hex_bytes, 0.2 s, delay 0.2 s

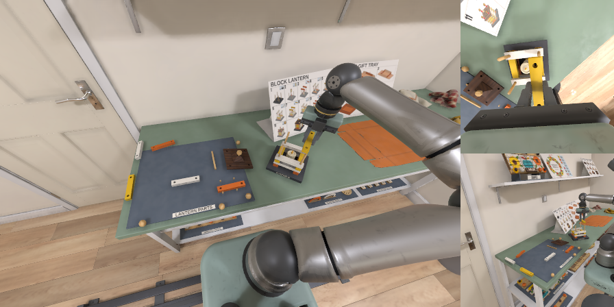R 297 402 417, -1 100 0, 87 1 -50, 21. Base. Camera 588, 0 75 66, 100 0 0

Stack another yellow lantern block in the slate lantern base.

80D805818800800800FFF800800800
